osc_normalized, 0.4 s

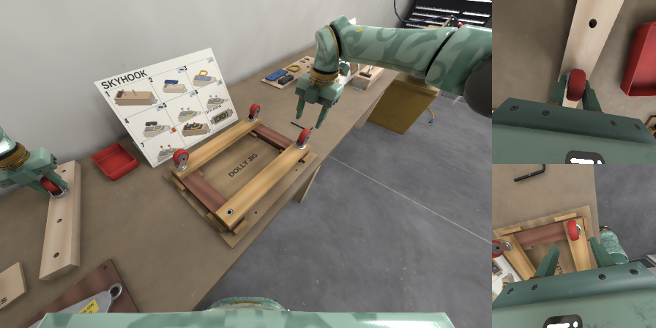R 605 -198 164, 0 0 -100, -69 -73 0, 59. L 423 566 55, 0 1 -100, 57 -82 -1, 28. Base. Head 0 50. Camera 137 0 502, 64 0 -77, 0 -100 0

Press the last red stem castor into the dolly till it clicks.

[0.000, 0.000, 0.000, 0.000, 0.000, 0.000, -0.08, -0.003, 0.005, 0.072, 0.000, 0.000, 0.000, 0.66, 0.000, 0.000, 0.000, 0.000, 0.000]
